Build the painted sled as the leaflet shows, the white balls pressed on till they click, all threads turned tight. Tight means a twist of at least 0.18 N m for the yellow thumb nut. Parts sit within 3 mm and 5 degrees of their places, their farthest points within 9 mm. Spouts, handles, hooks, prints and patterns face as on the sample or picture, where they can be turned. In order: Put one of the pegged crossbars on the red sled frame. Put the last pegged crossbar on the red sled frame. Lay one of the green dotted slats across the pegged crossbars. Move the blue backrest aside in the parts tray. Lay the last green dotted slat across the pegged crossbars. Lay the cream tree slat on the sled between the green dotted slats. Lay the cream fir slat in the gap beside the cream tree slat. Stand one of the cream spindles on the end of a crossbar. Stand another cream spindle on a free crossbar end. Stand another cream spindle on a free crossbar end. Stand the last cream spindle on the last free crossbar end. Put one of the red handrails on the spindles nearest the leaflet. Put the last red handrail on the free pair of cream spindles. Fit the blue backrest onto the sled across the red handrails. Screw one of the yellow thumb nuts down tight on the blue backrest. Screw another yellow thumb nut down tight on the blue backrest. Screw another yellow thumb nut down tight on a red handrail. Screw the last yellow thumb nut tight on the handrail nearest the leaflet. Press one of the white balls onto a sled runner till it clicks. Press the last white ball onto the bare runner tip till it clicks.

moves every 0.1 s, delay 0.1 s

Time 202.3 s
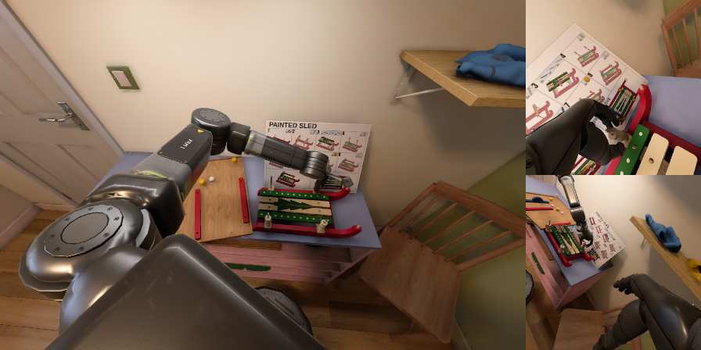C549 R648562273500600500464500593096t515488623i521606624m504606625r487607622l472604602e628561200 L553639358501600500442501419029t515475625i524432625m506431626r490459563l479460557e462566345 E534549

L474457506500496500500r500501503e476477504
L456464510500494500500r500501501e459476503
L441476514500492500500r500501501
L433491515499490500500
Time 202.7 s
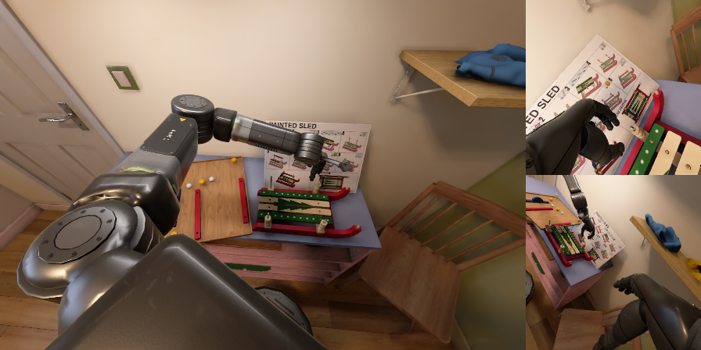C549 R647562273500600500464500593096t515488623i521606624m504606625r487607622l472604602e628561200 L543623360502600501446502416029t515475625i524432625m506431626r490459566l478461559e451558347 E534549

L432498517499490500500
L432505516500490501500e443499484
L432506515500489501500e445498480
L432507515500488500500e449497477
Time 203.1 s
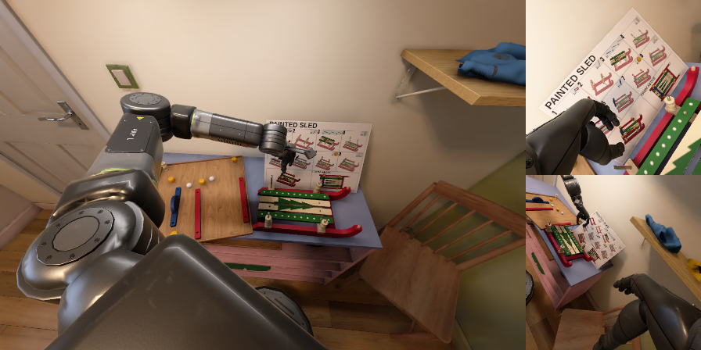C549 R648562273500600500464500593096t515488623i521606624m504606625r487607622l472604602e628561200 L516622367502600501459501409029t515475625i524432625m506431626r490460566l478461559e427556342 E534549

L432508516500488500500e452499474
L432506516500488500500e454497471
L432506516500488501500
L432506516500488501500
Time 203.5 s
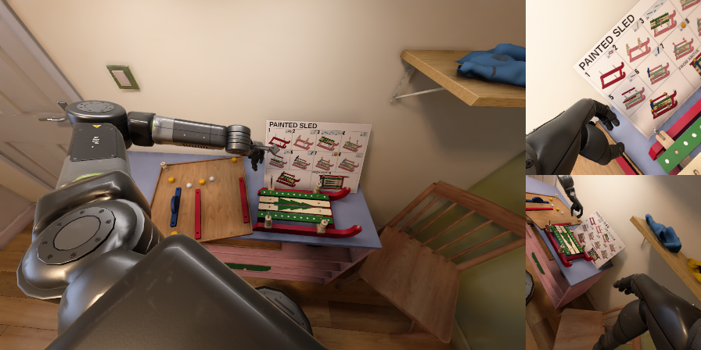C549 R648562273500600500464500593096t515488623i521606624m504606625r487607622l472604602e628561200 L488625373501600501475501403029t515475625i524432625m506431626r490460566l478461559e406555331 E534549

L432506516500488501500
L433506515500488500500
L433507515500487500500
L433507515500487500500
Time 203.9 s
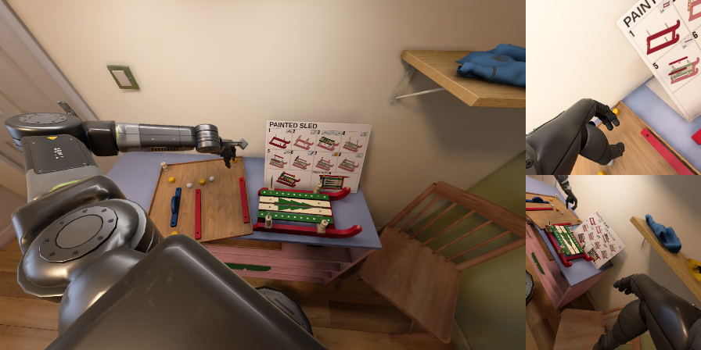C549 R648562273500600500464500593096t515488623i521606624m504606625r487607622l472604602e629561200 L460628380501600501492501400029t515475625i524432625m506431626r490460566l478461559e392554318 E534549

L433506516500488501500
L433506516500488501500
L433506516500488500500
L433506516500489500500e492499487
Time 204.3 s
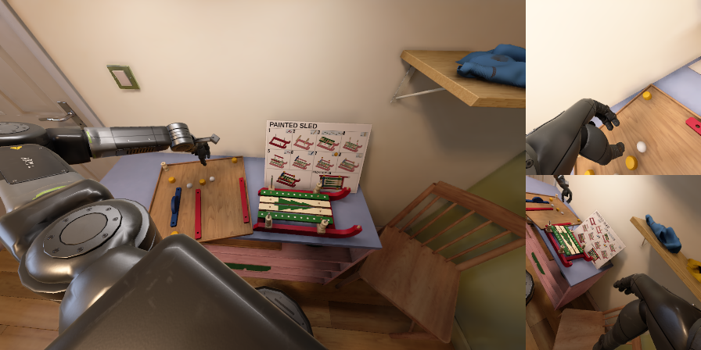C549 R648562273500600500464500593096t515488623i521606624m504606625r487607622l472604602e629561200 L432631387500600501510501401029t515475625i524432625m506431626r490460566l478461559e384552307 E534549

L433506516500489500500e493501490
L434506516500490501500e497501496
L435507516500491501500e500500501
L437508515500491501500e503501505
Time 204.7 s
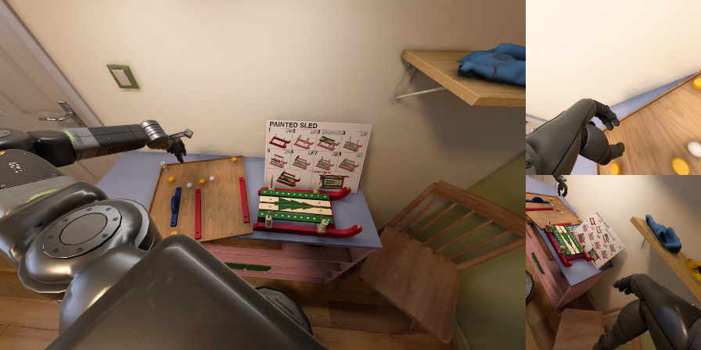C549 R648562273500600500464500593096t515488623i521606624m504606625r487607622l472604602e629561201 L403634393501600500526500403029t515475625i524432625m506431626r490460566l478461559e382552303 E534549

L442508514500492500500
L454510511500494500500
L468511507501496501500
L484510504
